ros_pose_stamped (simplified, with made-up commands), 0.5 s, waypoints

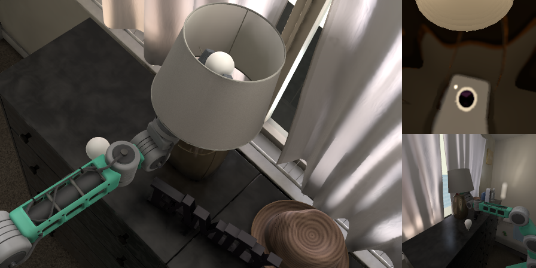R 476 -528 401, 33 -45 83, 90 42 -13, 63. Camera -161 -346 1271, 48 -15 -87, -2 -99 16
pose: {position: {x: 0.4757, y: -0.5279, z: 0.4005}, orientation: {x: 0.102, y: 0.272, z: -0.529, w: 0.797}}
gripper: {position: 0.0625}

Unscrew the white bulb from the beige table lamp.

pose: {position: {x: 0.4759, y: -0.5287, z: 0.4007}, orientation: {x: 0.062, y: 0.282, z: -0.403, w: 0.868}}
gripper: {position: 0.0560}
